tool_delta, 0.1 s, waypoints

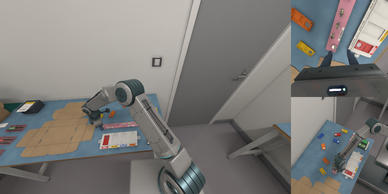R -340 673 392, 0 100 0, 53 0 -85, 47. Base. Camera 734, 0 68 73, 100 0 0

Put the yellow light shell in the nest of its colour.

R501410502501500451500 B500500500
